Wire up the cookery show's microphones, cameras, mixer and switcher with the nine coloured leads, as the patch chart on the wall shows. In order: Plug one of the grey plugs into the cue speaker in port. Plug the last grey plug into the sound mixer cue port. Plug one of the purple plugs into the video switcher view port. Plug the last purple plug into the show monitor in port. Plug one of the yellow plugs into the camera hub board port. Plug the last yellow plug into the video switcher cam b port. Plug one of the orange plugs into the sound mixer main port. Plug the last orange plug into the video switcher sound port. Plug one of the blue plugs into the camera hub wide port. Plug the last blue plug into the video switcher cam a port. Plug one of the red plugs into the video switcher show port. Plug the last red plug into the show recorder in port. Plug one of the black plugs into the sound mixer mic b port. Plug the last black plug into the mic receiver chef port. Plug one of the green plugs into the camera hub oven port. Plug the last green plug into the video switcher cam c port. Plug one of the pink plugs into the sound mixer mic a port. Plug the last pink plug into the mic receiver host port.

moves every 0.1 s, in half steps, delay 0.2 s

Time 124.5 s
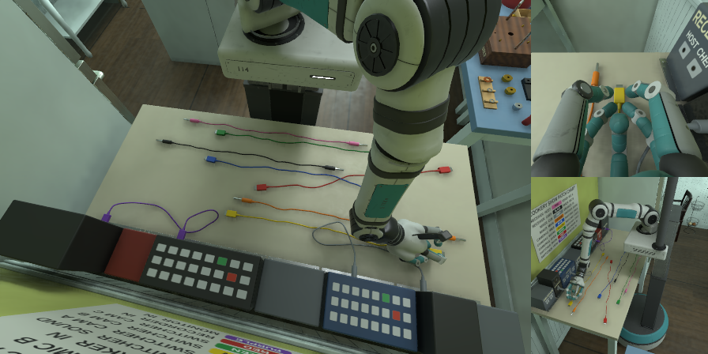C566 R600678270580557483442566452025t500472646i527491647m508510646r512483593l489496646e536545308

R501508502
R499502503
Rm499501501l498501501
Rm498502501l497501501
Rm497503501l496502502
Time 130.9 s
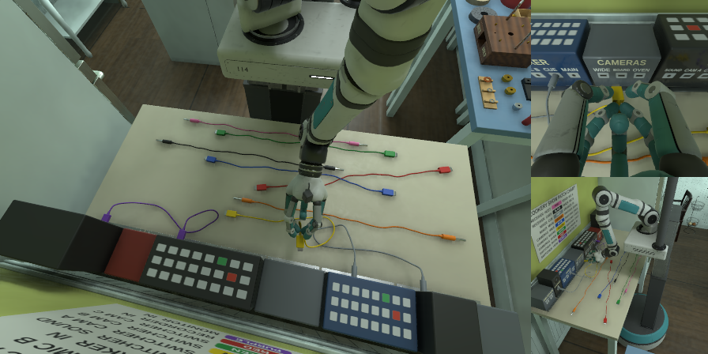C566 R515659284484557420452566557022t500472646i527491647m504507645r512483593l492497645e535523315

R533500539
R508500514
hold
hold
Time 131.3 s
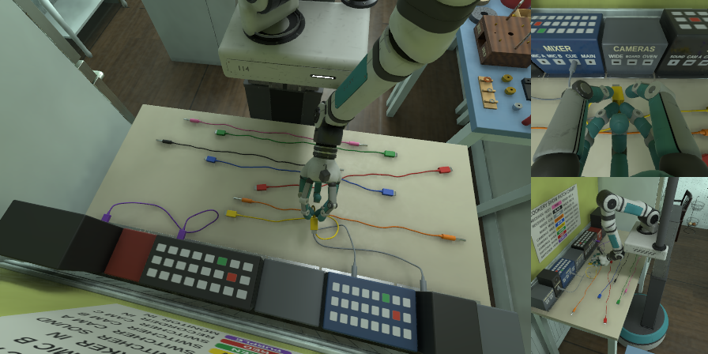C566 R523658292484557420452566557022t500472646i527491647m504507645r512483593l492497645e548524324

hold
hold
R494504497
R484512488
R471524477
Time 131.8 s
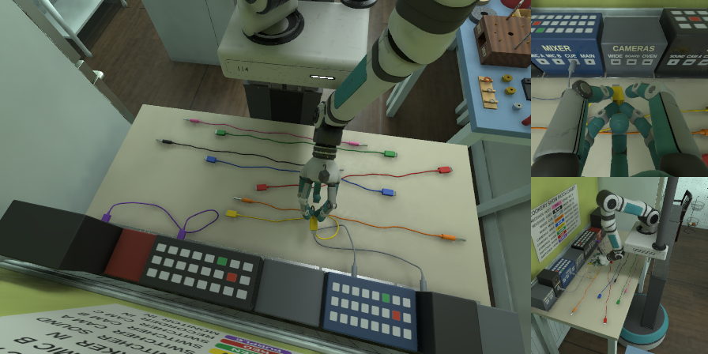C566 R522658292484557420452566557022t500472646i527491647m504507645r512483593l492497645e547524323

R464534467
R459540463
R460544465
R468544474
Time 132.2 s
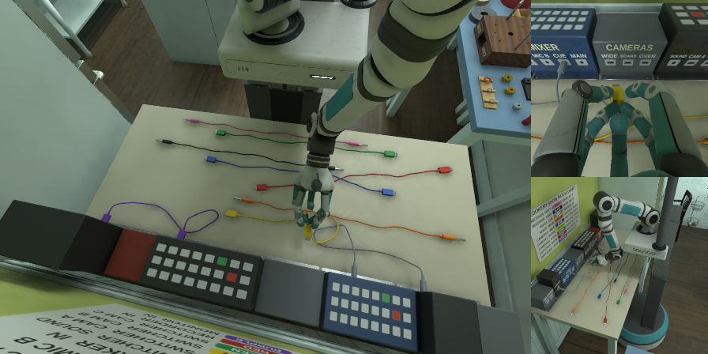C566 R516665286484557420452566557022t500472646i527491647m504507645r512483593l492497645e538532313

R479542486
R492536498
R497532504500502500500
R498524505
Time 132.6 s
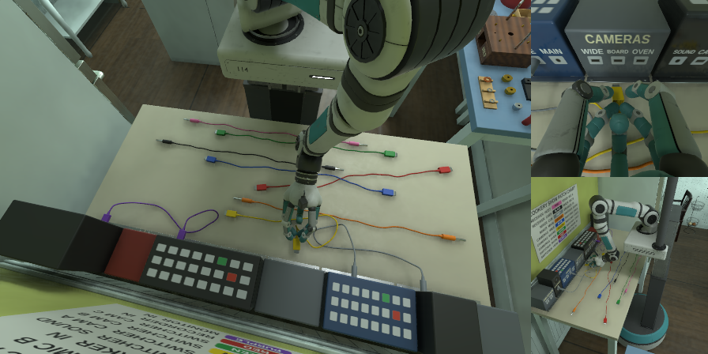C566 R511674281484557420452566557022t500472646i527491647m504507645r512483593l492497645e531541306

R498518505500500500500
R499512503
R499508503
hold
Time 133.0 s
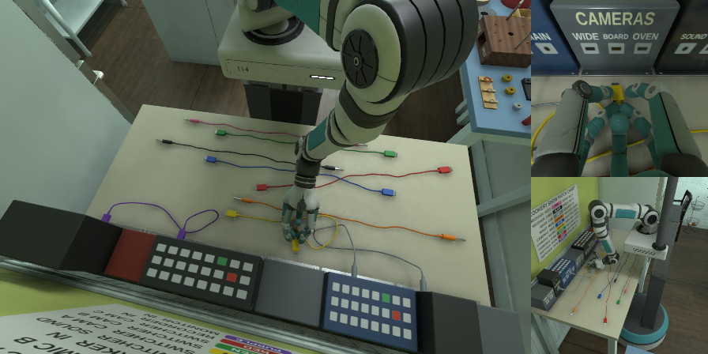C566 R511680281483557420452566557022t500472646i527491647m505506645r512483593l492497644e532546306

hold
hold
Rm504506500l493498500
hold
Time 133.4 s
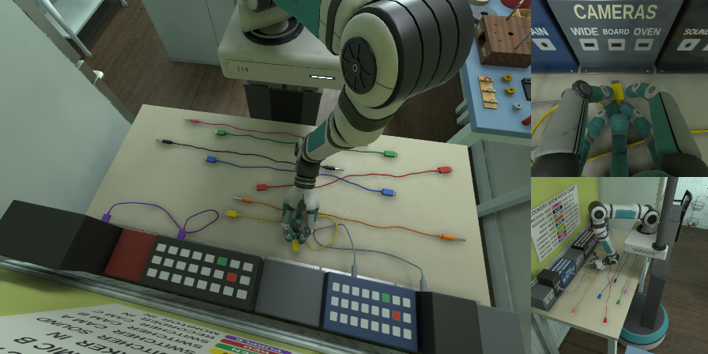C566 R511680281483557420452566557022t500472646i527491647m505506645r512483593l492497644e532547305

hold
Rm502503501l496499501
Rm500500501l499500502
Rm499498501l502501501
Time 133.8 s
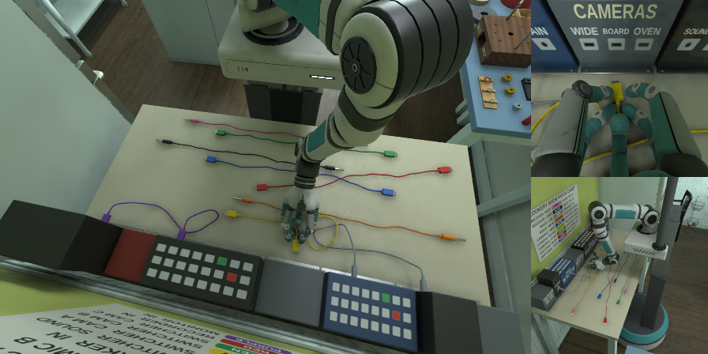C566 R511680282483558420452566558026t500472646i527491647m508511644r512483593l488495643e532547305

hold
Rm499499501l501501502
hold
hold
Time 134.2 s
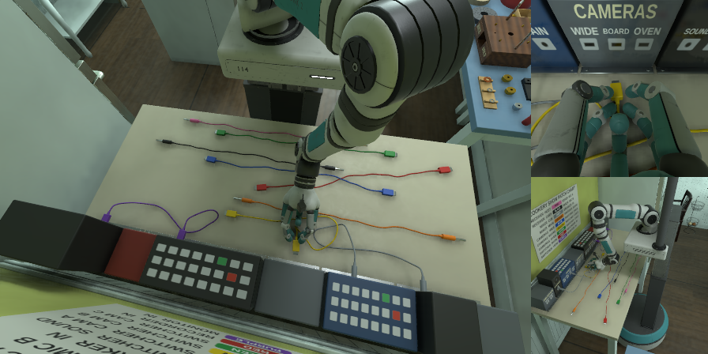C566 R511680282483558420452566558025t500472646i527491647m508510646r512483593l489496645e532547306

Rm499500501
hold
Rm499500501
R498498501502498499500
R499496498506496499500m499501501
R498494496512494498500m499502500
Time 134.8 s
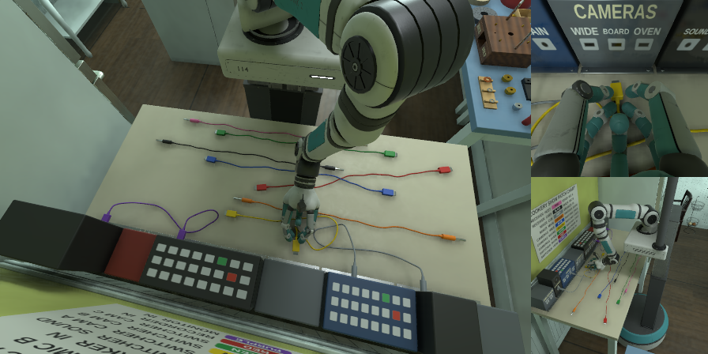C566 R511680282483558420452566558024t500472646i527491647m507509647r512483593l489496646e532546305

R500490496519492497500m500503500
R500488496521492497500m500502499
R500490496520492496500m501500499
R499492498516492496500m501499500
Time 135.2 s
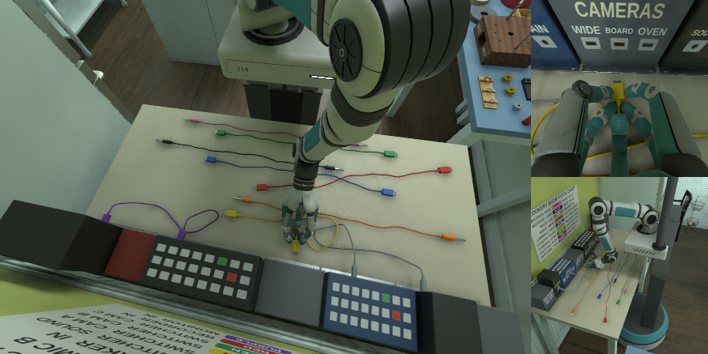C566 R511679281488566426450560562025t500472646i527491647m506511647r512483593l489496647e525537305

R497494499511494499500
hold
hold
hold
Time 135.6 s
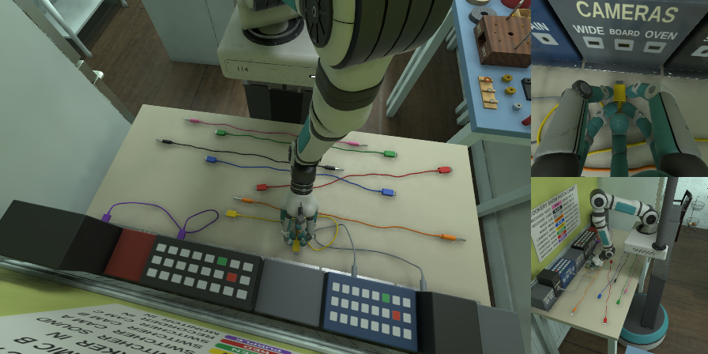C566 R511678280492574433448554565025t500472646i527491647m507510647r512483593l489496647e520532306

hold
R498498501
hold
R500498500
hold
R498498501
hold
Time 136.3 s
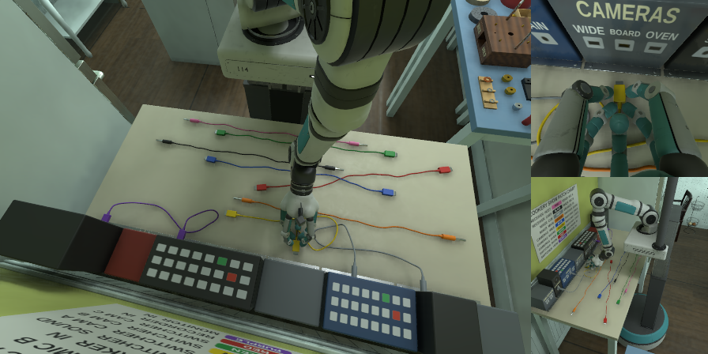C566 R511678280492574433448554566025t500472646i527491647m507510647r512483593l489496647e520532306

Rm492488491l514504491
hold
Rm492489491l513504491
Rm491490491l512506491
Rm490491491
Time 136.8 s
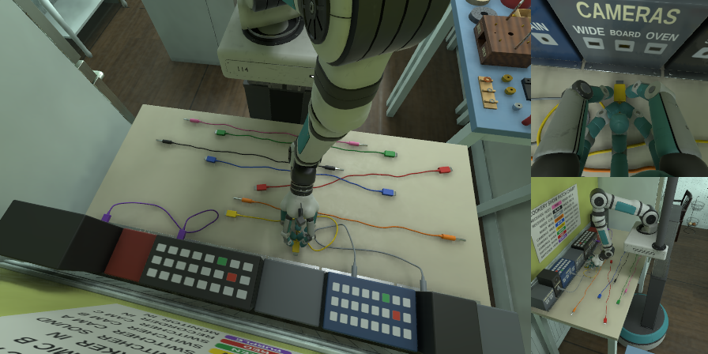C566 R511678280492574433448554566021t500472646i527491647m505504643r512483593l495496643e520532306

Rl511508491
hold
hold
hold
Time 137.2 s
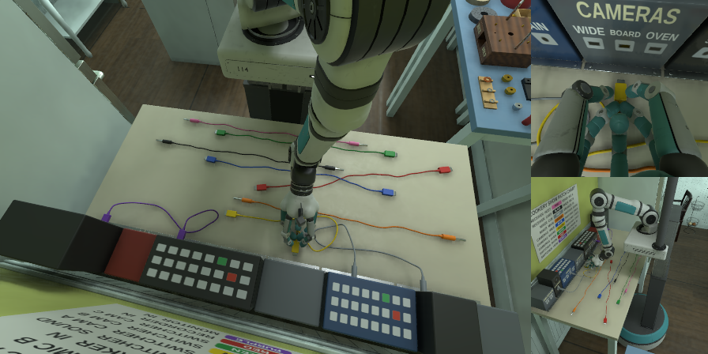C566 R511678280492574433448554566021t500472646i527491647m505504643r512483593l495496643e520532306

hold
R499494503
R499488503
R498480501497502499500
R497474499496504500500
R499470498489506501500
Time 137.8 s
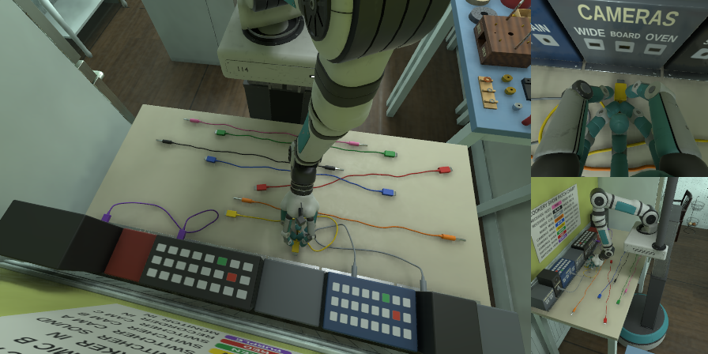C566 R511676280492573432448555565021t500472646i527491647m505504643r512483593l495496643e520530306

R500470496483508502500
R501474493479510503500
R500480491477512504500
R499486494481510503500
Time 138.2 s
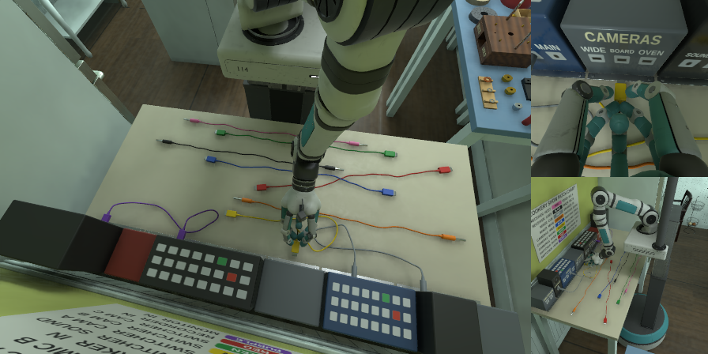C566 R511671278488567427451560563021t500472646i527491647m505504643r512483593l495496643e525529308

R499492498488506502500
hold
R498498501498500501500
hold
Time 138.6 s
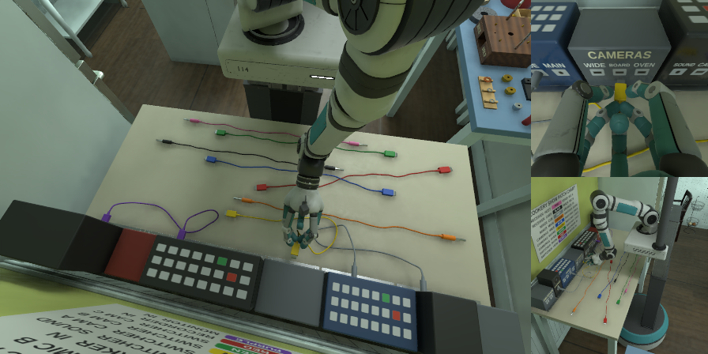C566 R511668277482558420453566558021t500472646i527491647m505504643r512483593l495496643e529532309

hold
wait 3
R497498499501498502500
R497500495502498504500
R497500490503496505500
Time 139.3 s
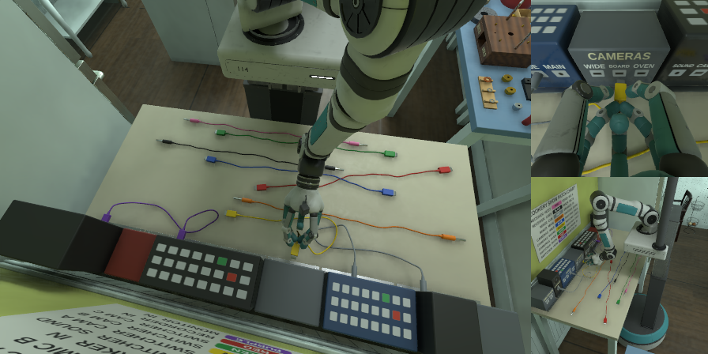C566 R511668276482558420452566558021t500472646i527491647m505504643r512483593l495496643e529532308

R495500487505494504500
R494500485505496504500
R495500487502498504500
R499498489501498502500
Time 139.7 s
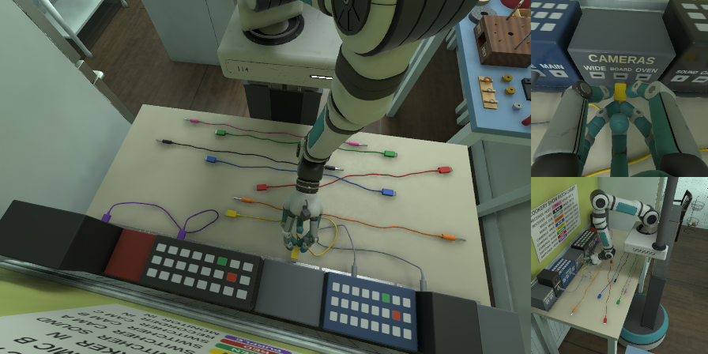C566 R510669273483560422448562559021t500472646i527491647m505504643r512483593l495496643e526531308

R498496492
R496496493
R496498493
hold
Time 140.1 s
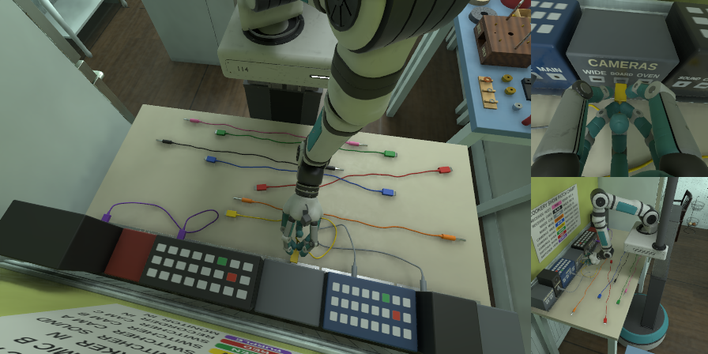C566 R510669272483560422447561559021t500472646i527491647m504506644r512483593l494497643e525530308

hold
hold
R497496495
R496496493
R495496487
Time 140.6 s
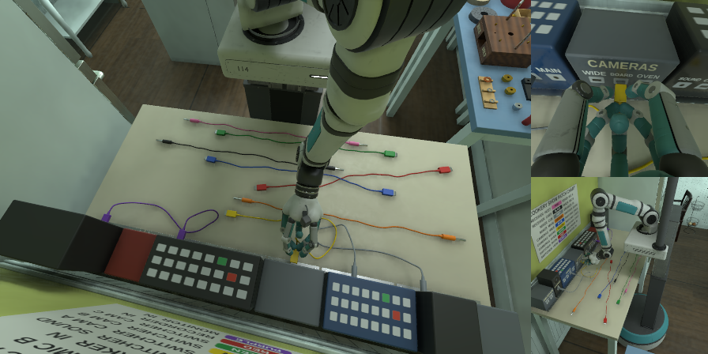C566 R510669271483560422447561559022t500472646i527491647m504506644r512483593l494498644e525530308

R494494481
R495494478
R495496478m494488491l514504490
R494496476m493487491
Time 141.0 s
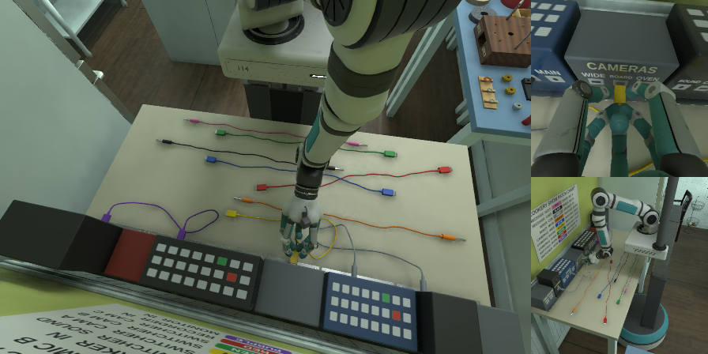C566 R510668270483561422447561559022t500472646i527491647m502508644r512483593l492500644e524529308

hold
R497498481
R499500485
R499502489
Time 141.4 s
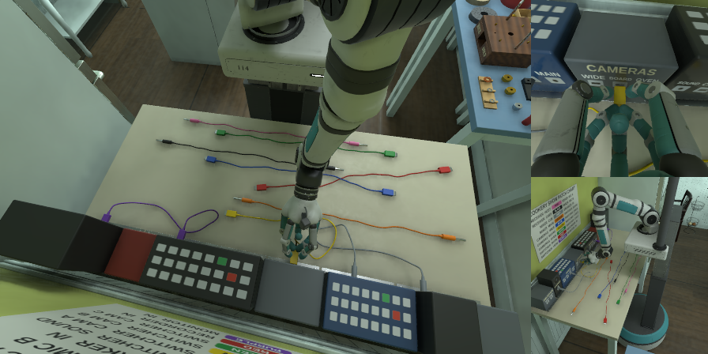C566 R509668270483561423447560559022t500472646i527491647m501509644r512483593l491501644e523529308

R500502496
R499502498
R500500500
Rl514506490
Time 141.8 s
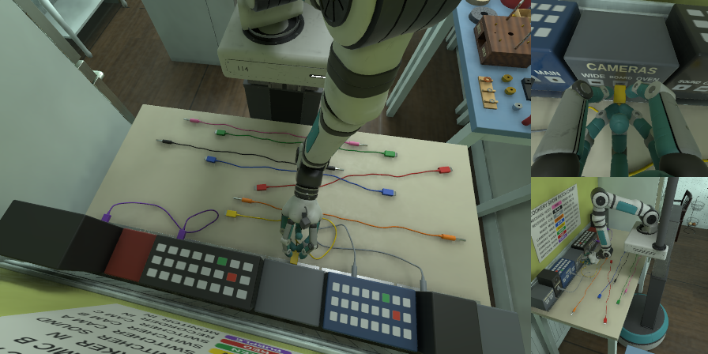C566 R510669270483560422447561559021t500472646i527491647m503506643r512483593l492498644e524530308

hold
Rl513507490
hold
Rm503504501l496499500
Rm504506500l493498500
hold
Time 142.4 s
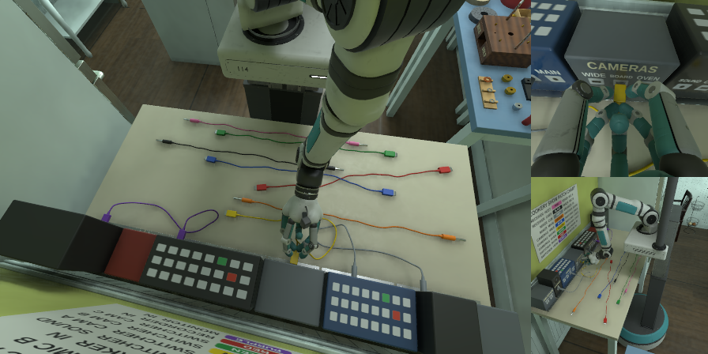C566 R510669271483560422447561559021t500472646i527491647m503506643r512483593l493498644e524530308

Rm506505501l493497502
Rm508507504l497499502
Rm508506505l500500501
Rm505501503
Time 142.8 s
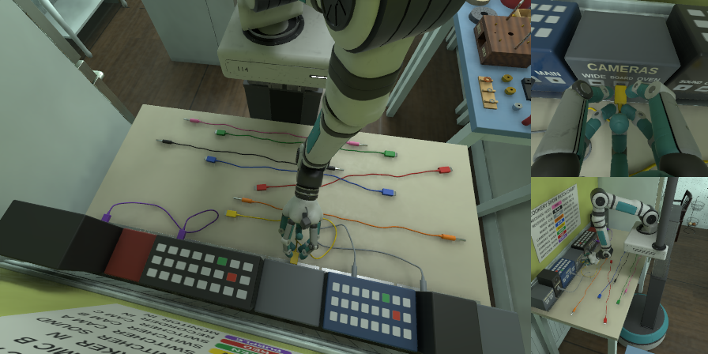C566 R510669270483560422447561559025t500472646i527491647m506511643r512483593l486495644e524530308

Rm498497501l502501501
Rl502501501
Rm495496500
Rm495496500l502500501
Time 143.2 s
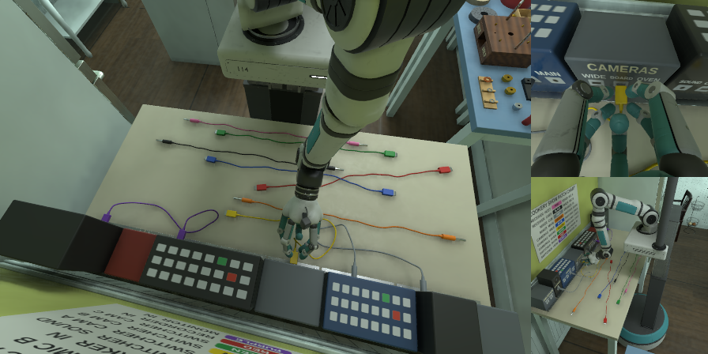C566 R510669270483560422447561559028t500472646i527491647m511513647r512483593l486496645e524530308

Rm495495499
Rm494494498
Rm495495497
R498500501499500498500l502501498
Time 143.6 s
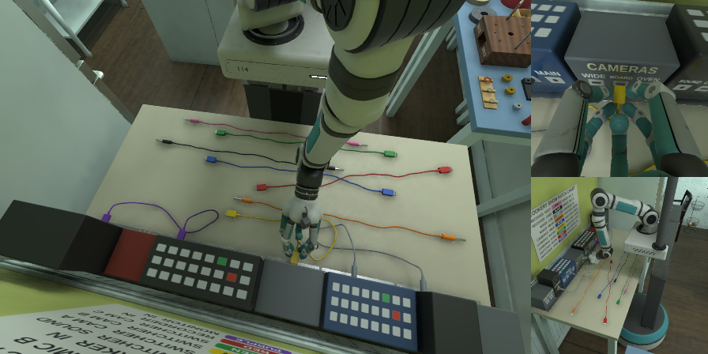C566 R510669270483560422447561559024t500472646i527491647m506509647r512483593l488496647e524530308

R498500501496502497500m502499498l503502497
R499502503495504496500m506502500l504503496
R500504504494504494500m508503500l505504496
R498502505494504494500m508504501l504504497
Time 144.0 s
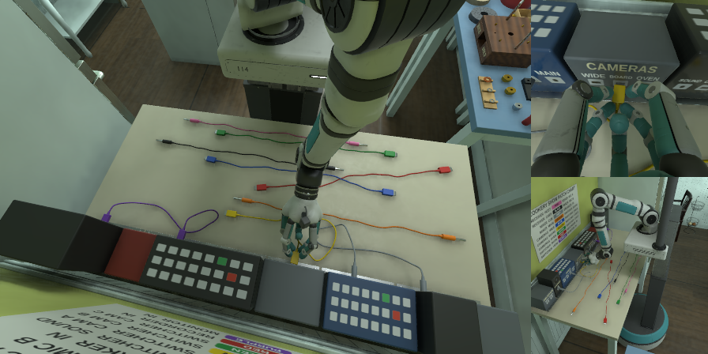C566 R510669270483559421449563558024t500472646i527491647m506509646r512483593l488496646e525531307

R498500505495504496500m498500500l498499502
Rm496499500
hold
Rm498499500l499499501
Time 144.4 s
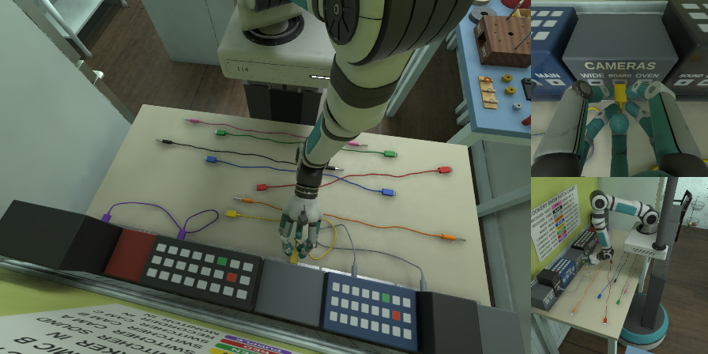C566 R510670271483557420452566558027t500472646i527491647m510511646r512483593l490498645e526533307

hold
Rm496495499l506502499
Rm492489491l514504491
Rm492489491
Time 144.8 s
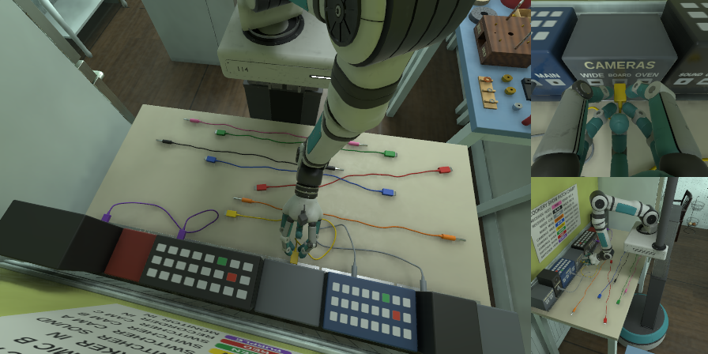C566 R510670271482557420452566558024t500472646i527491647m507509646r512483593l489497646e526533307

Rm491489491l513505491
Rm491491493l511506493
Rm492492494l510506494
hold
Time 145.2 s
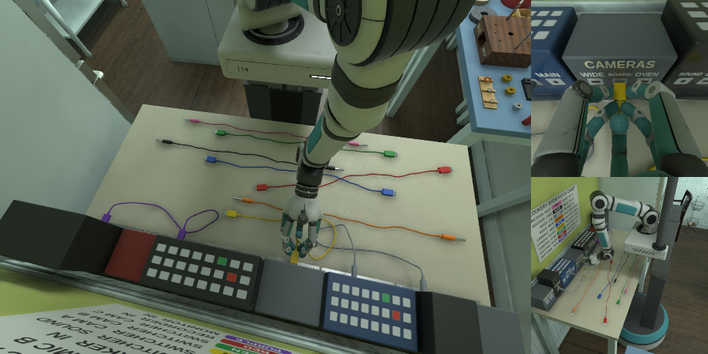C566 R510670271483557420452566558022t500472646i527491647m506506644r512483593l493496644e526533307

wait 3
R497498499
R496496497
R495494491
R495492487
R494492481
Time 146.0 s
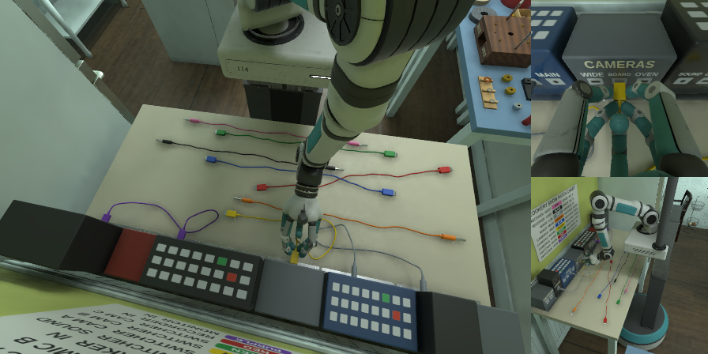C566 R510669271483557420452566558023t500472646i527491647m506507645r512483593l492497645e525533307

R492494477m494490493l511503493
R494496476l512502493
R495496482
R496496484m494489493l512503493
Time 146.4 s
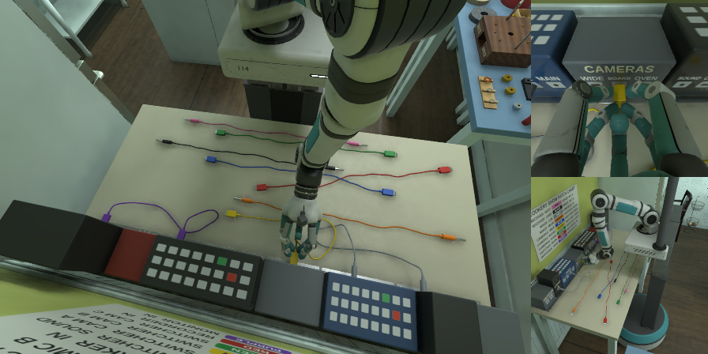C566 R509669270483558420452566558023t500472646i527491647m504509645r512483593l491499645e524532307

R497498490
R498498496
R499500503
R500500504
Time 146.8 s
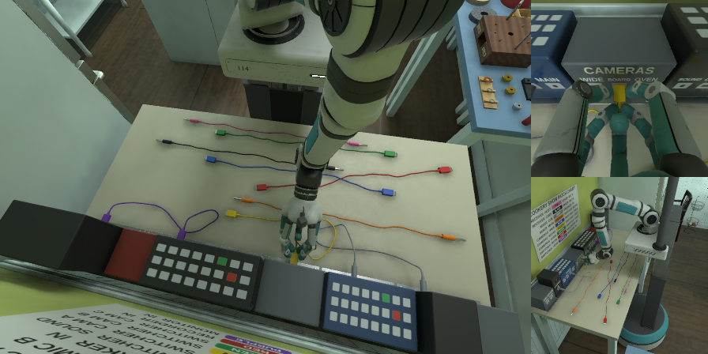C566 R509669270483558420452566558023t500472646i527491647m504509645r512483593l490499645e524532307

R498498505
Rm492491493l510506493
hold
hold
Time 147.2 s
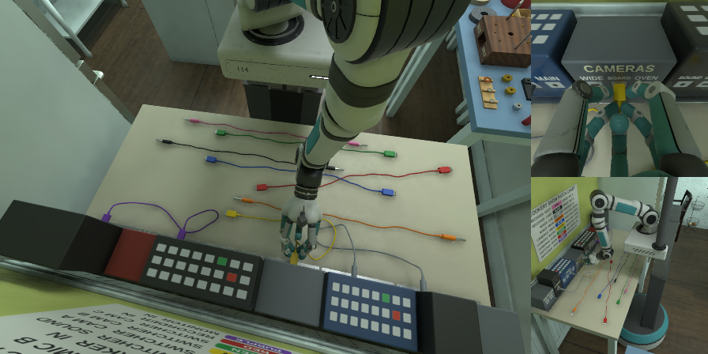C566 R509669270483557420452566558023t500472646i527491647m506507645r512483593l492497645e525532307

Rm504505500l494498500
hold
Rm504505500l494498500
R500498504
Rm500500501l500500501
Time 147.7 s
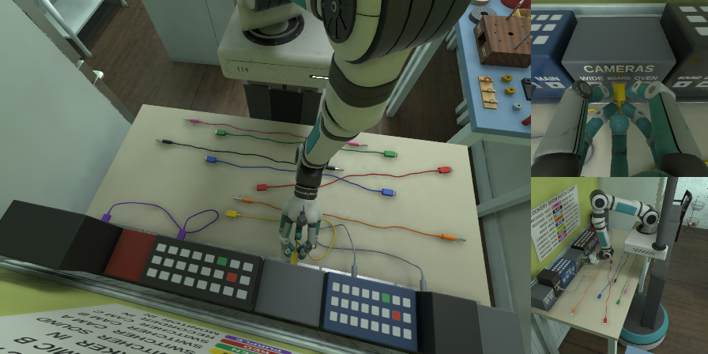C566 R509669270482557420452566558025t500472646i527491647m508510644r512483593l488496644e525532307

Rm498498501l503501501
Rm497497501
Rm498498501l502501501
hold
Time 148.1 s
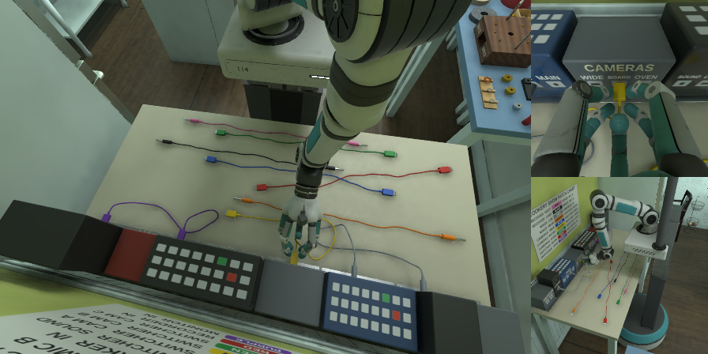C566 R510669270482557420452566558026t500472646i527491647m508511646r512483593l487495646e525532307

hold
R499492503
R499484507
R498474513500504500500
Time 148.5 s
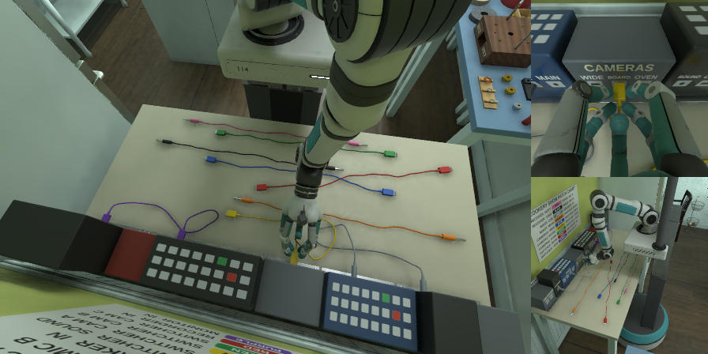C566 R510668270482557420452566558025t500472646i527491647m507510647r512483593l488496647e525532307

R493466517500508500500
R489464522500514500500
R481466524500520500500
R474470523500528500500
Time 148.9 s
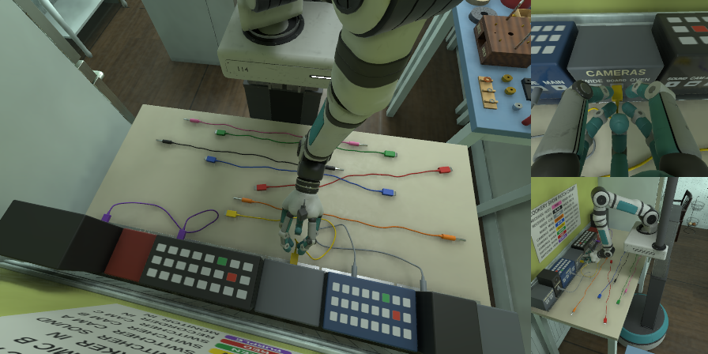C566 R508662274478557421456566560025t500472646i527491647m507510647r512483593l488496647e527525311

R471474525500532500500
R472478524500532500500
R476480522500528500500
R481486515500522500500
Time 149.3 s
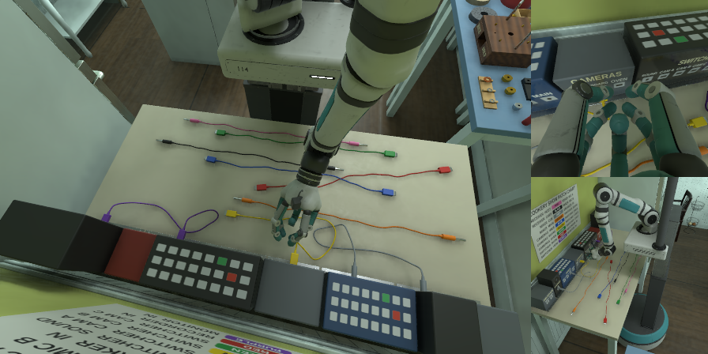C566 R502657279462557428470566568025t500472646i527491647m507510647r512483593l488496647e530519315

R487490509500514500500
R492494507
hold
R499498503500502500500
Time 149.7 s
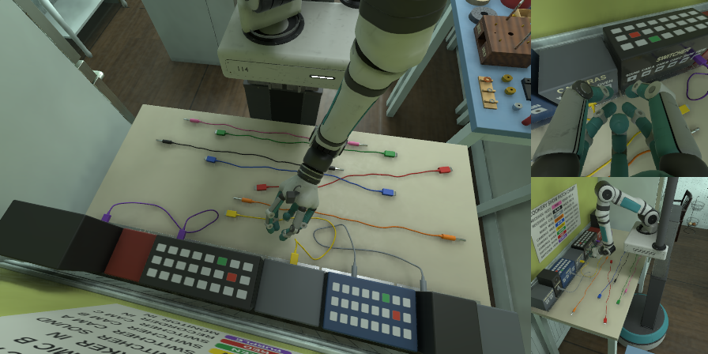C566 R499655281454557432478566571025t500472646i527491647m507510647r512483593l488496647e531517317

hold
R498498501500500500500
hold
hold
